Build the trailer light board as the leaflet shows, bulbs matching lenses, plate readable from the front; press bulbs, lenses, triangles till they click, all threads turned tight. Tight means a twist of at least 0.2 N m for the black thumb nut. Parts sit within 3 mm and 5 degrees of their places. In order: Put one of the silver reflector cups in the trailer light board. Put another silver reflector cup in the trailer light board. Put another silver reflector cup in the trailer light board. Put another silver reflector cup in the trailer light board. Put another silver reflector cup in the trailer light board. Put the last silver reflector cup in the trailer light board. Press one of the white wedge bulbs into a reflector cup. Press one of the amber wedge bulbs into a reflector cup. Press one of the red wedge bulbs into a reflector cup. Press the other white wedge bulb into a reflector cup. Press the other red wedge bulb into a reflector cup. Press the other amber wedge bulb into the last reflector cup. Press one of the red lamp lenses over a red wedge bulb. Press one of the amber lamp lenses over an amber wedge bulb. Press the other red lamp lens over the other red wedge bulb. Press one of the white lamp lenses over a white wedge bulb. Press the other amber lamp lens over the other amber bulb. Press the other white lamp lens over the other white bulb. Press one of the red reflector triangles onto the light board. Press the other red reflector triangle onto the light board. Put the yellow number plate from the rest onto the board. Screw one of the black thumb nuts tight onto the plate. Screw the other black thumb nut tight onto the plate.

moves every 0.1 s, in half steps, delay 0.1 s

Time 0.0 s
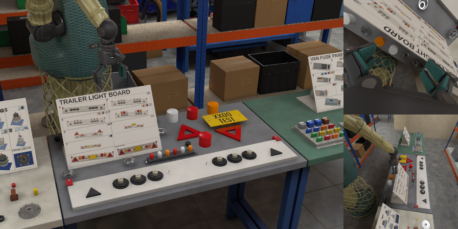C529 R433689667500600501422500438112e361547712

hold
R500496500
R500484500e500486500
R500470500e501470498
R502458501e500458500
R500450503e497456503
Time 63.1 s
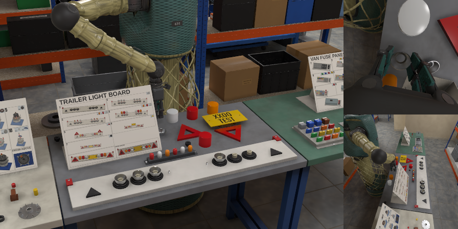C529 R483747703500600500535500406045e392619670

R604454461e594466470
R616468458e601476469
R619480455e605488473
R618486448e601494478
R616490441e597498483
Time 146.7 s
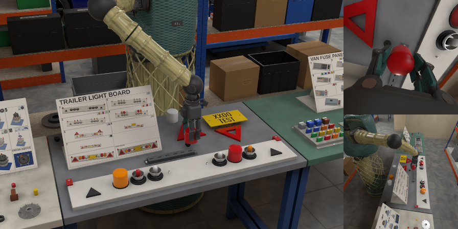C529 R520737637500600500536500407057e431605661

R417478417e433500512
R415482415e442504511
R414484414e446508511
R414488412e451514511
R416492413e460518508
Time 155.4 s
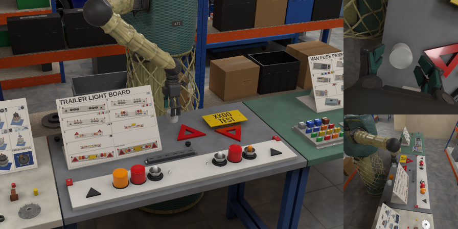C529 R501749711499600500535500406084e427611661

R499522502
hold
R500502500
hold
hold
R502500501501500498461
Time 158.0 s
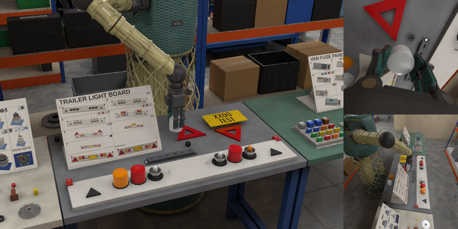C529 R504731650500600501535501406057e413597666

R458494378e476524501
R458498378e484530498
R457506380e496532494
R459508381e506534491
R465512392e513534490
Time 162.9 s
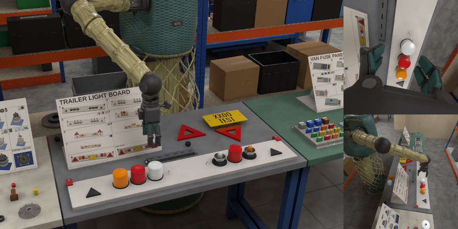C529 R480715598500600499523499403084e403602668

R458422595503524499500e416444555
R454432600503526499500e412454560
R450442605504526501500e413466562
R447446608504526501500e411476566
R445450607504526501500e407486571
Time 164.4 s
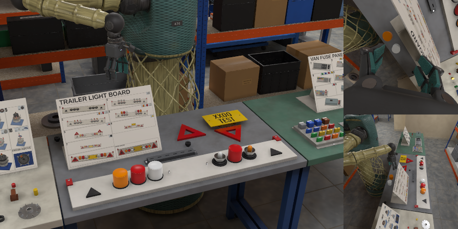C529 R440686678501600499451499413084e331612726

R515608553502522501500
R524610542502520501500e535464449
R529602531500516500500
R531596525500512500500
R529590520501510498500
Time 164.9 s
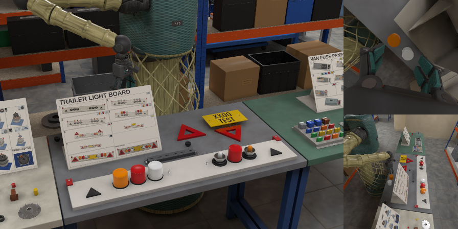C529 R445716690499600500435500424084e337610717

R531586514501510498500e565496423
R530580510499508497500
R525568508499506497500
R519552505499506497500
R514534503
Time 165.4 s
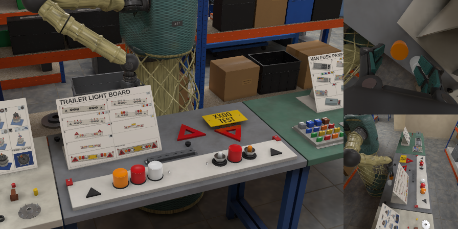C529 R452737694500600500430500429084e355607696

R509518504500502500500
R504508501
hold
hold
R496514500
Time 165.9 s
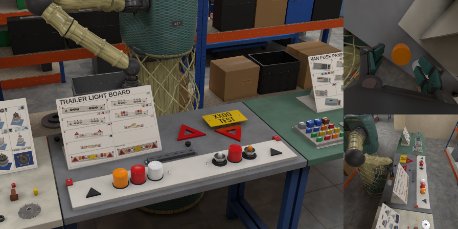C529 R454741694500600500429500430084e360609692

R491532501
R494544500
R498546499e510526485
R499536502
R499522502
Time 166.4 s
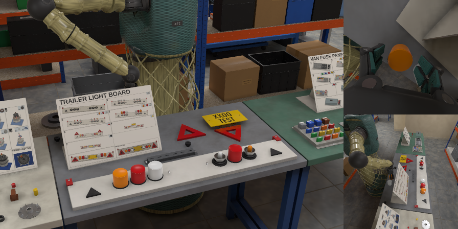C529 R452751694499600500429500430084e362614689

hold
R502502501
hold
hold
R502498501500500500461
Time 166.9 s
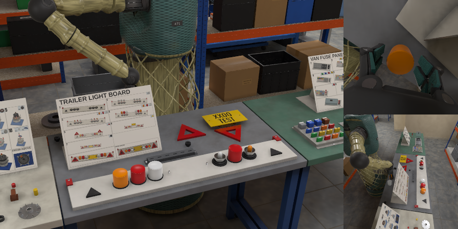C529 R452753694500600500429500430084e363615688

hold
hold
hold
hold
hold
R500498500
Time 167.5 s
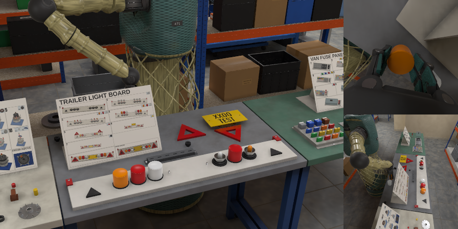C529 R452753694500600500429500430057e363615688

R503484499500498500500
R509466499
R529452503500492500500
R552448504500486500500
R584452501500480500500e576464450
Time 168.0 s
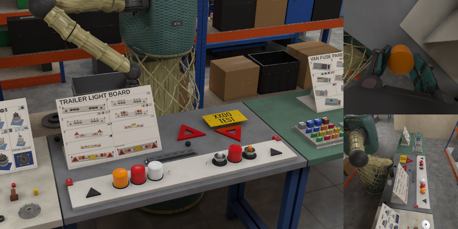C529 R457745694500600500432500427057e364611688

R605458501500478500500e607468437
R617468503500476500500e626470432
R623476504501474498500e630476438
R625482500501474498500e634482445
R624484495501474498500e634482456
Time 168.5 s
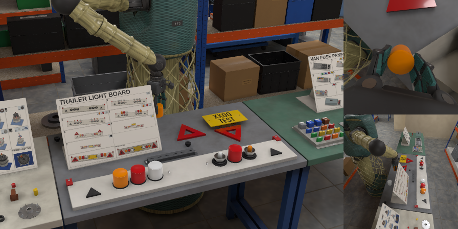C529 R486736695500600500450500413057e393602672

R624486485501474498500e627486466
R623486471500472500500e615490475
R618486458500472500500e602494482
R614486451499474497500e591496489
R608488439499474497500e583500492
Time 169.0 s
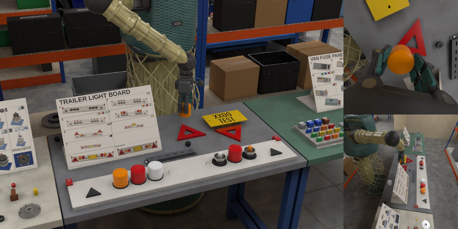C529 R520732688499600500474500403057e428599663

R603488431499474497500e571508494
R598488421499474497500e564514495
R593488416498474499500e560520496
R587490412498476499500e555526496
R584492406498476499500e553528497
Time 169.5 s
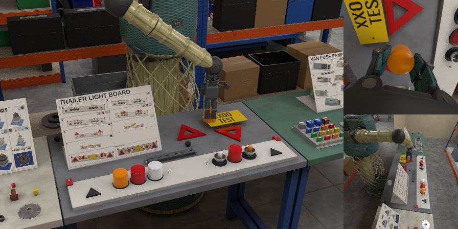C529 R547729668499600501499501400057e448601662

R583492404499476497500e555534498
R581496405498476499500e558538499
R580500407496476499500e564542502
R579504409496478499500e565548504
R569510418496482499500
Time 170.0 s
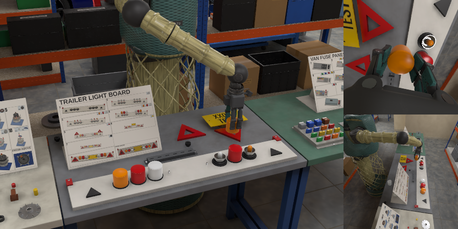C529 R571728643500600501522501402057e465612661

R560514431496484499500
R549518446496486499500
R538520459498490499500
R522518472498494499500
R511512483
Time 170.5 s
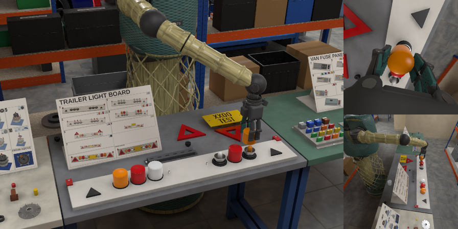C529 R585732628500600501534501406057e482623664

Re500512500
R498502499
hold
hold
R500500500
hold
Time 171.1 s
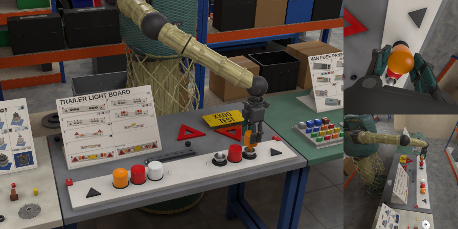C529 R586733627500600500535500406057e483626665

R498500499
hold
hold
hold
R500516500
R500532500
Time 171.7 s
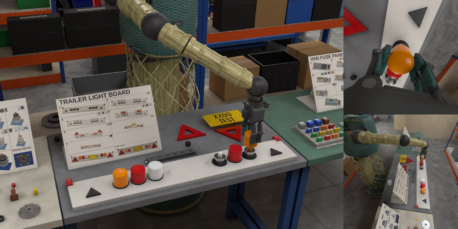C529 R586734626500600500535500406057e483626665

R500544500
R501542498
R500536500
R499530502e504524501
R500528500e504526501
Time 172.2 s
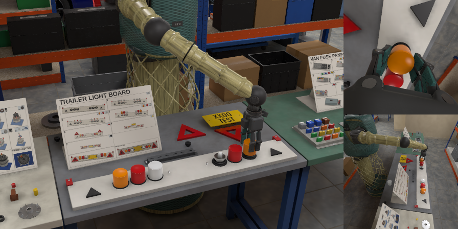C529 R586745626500600500535500406057e486632665

R500530500
R500526500
R500526500
R500528500
hold
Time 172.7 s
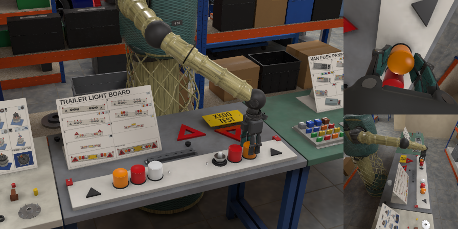C529 R586748626500600500535500406057e487636666

hold
R500514500
R500502500500500500527
R500500500
R500498500
hold
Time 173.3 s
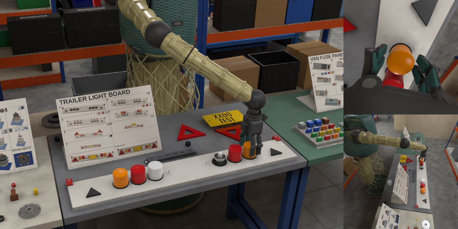C529 R586748626500600501535501406083e487635666

R499494502
R500482500
R499466502
R490456509500504500500e478470489
R477456519500508500500
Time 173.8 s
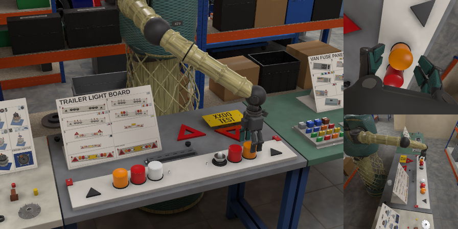C529 R586743627500600500534500406084e486632665

R454462535500512500500
R434472553502518501500e427446484
R414484569502522501500e416450484
R402492579502524501500e408450487
R396500584502524501500e410450493
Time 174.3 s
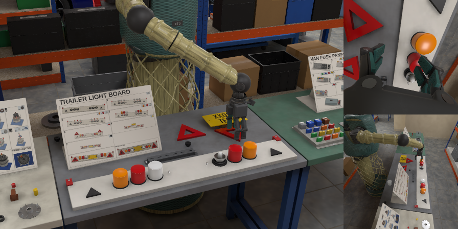C529 R569735640501600499519499402084e469618661

R396506584502524501500e417454497
R396506584502526501500e418462500
R395508581504526501500e418470502
R393508580504524501500e425472505
R392508578504526501500e424480507
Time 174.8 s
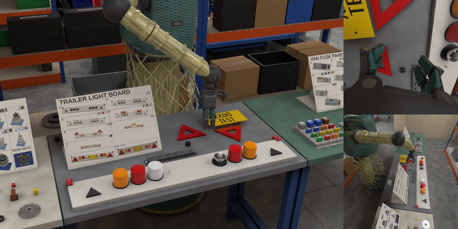C529 R540736662501600499495499400084e446606660

R391506575501526503500e417484508
R389508574501526503500e414488511
R388506572502528501500e408492515
R385506568502528501500e406498519
R382506563501528503500e394504523
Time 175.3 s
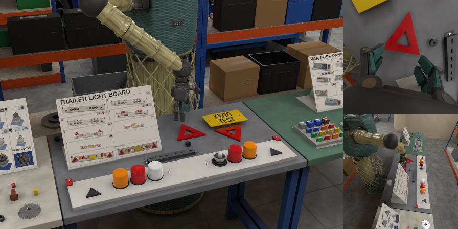C529 R509738682501600499470500405084e422602663

R380506558501528503500e385512530
R375506543501528503500e372514542
R372506529502528501500
R371506516502526501500
R372506503501522503500e361512580
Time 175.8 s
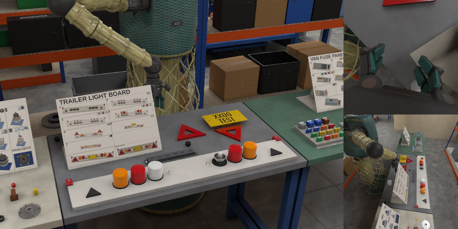C529 R476739694501600500446500416084e388605674

R377506490501518503500e365514591
R381506481501518503500e370520601
R389506475499516504500e384528603
R396506474499514504500e397532603
R413506474501510503500e416538593
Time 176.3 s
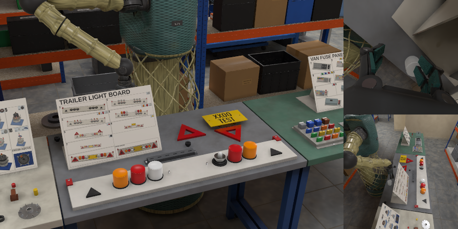C529 R444740690501600500433500426084e351610700

R432504477501508503500
R451504483499506504500
R468502487499504504500
R484500492
hold
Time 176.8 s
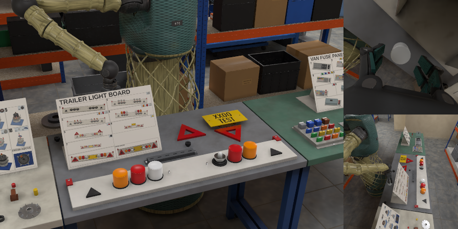C529 R430741685501600500429500430084e334620720

hold
hold
hold
hold
R504500501
hold
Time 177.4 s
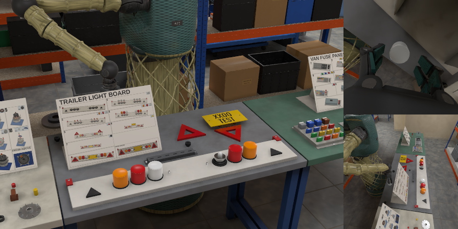C529 R429741685500600500429500430084e334620720

R502498501
hold
hold
R501516503
R503534503
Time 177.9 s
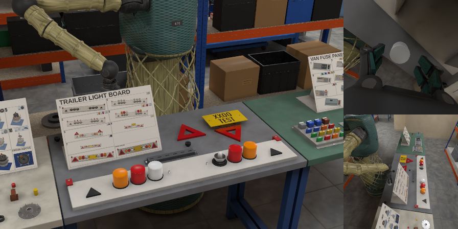C529 R430741685500600500429500430084e334619720

R501544503
R501544503
R499534502
R500520500
R502508501501500498500
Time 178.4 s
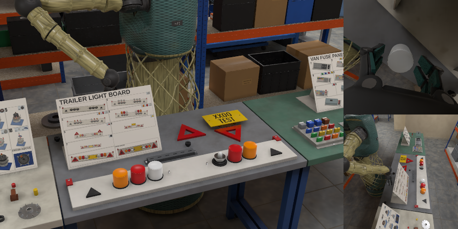C529 R430752685500600500429500430084e341617710

hold
hold
R500500500500500500461
hold
hold
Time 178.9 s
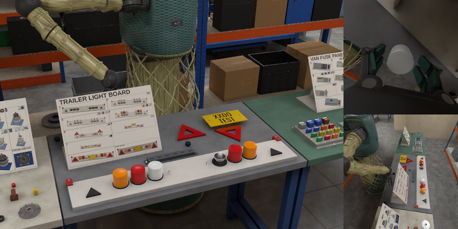C529 R430753685500600500429500430073e342617709

R502498501
R502496501
R504480501e487502516
R509464504500496500500e485502522
R533450509500492500500e503484499
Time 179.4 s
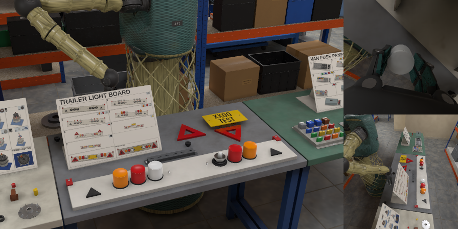C529 R430750685500600500429501430057e341617711

R561444514499488502500e535464460
R591450519499482502500e571450423
R613460525500478500500e599446402
R622468529501476498500e616452398
R623474532501476498500e627464402
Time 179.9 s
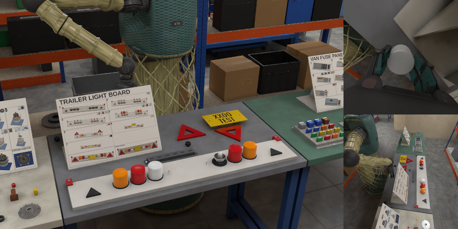C529 R452738690499600499441499419057e354607697

R624480530501478498500e636474407
R628484525501476498500e641484416
R633486512501474498500e645482426
R633486496501472498500e644480441
R629484473501472498500e631480457
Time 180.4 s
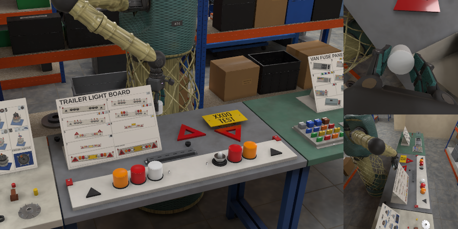C529 R486733696499600500461499408057e393600673

R620486453501470498500e615482470
R608488429501470498500e592486480
R596488409501472498500e572494487
R582488395499472497500e553504491
R571490386499474497500e538508491
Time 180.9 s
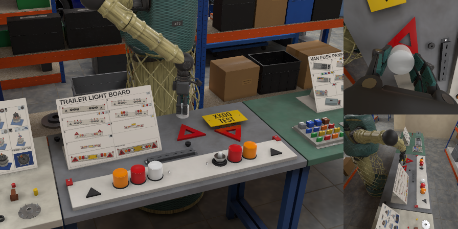C529 R516729679499600501488501401057e423595665

R558492381499476497500e533516492
R549494375498478499500e527522491
R546494374496478499500e525528491
R546496374496478499500e534532490
R548498375498478499500e543538489
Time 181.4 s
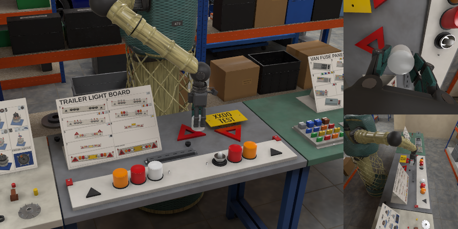C529 R532728647500600501511501401057e433601662

R548504379498478499500e549544489
R551508393496478499500e558544491
R551512408496482499500e559544493
R546516432496486500500e555540496
R542520454496488500500
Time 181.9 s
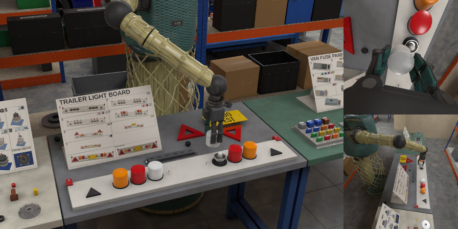C529 R546730619500600502530501405057e448613660

R531518476498492499500
R521512491498496499500
R510506497
hold
hold
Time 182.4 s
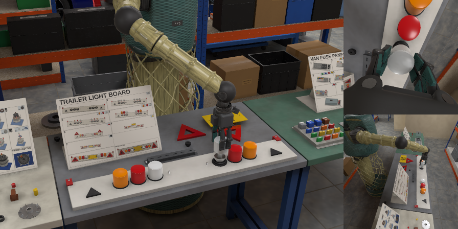C529 R553733614500600500535500406057e457619660

R498500499
hold
hold
hold
R498500499
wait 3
